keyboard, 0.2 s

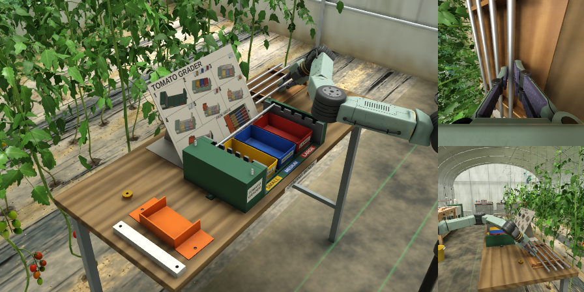R 270 925 1691, -52 74 42, 57 67 -47, 11. Base. Camera 957, 0 59 81, 100 0 0

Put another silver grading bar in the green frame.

> r14 x11
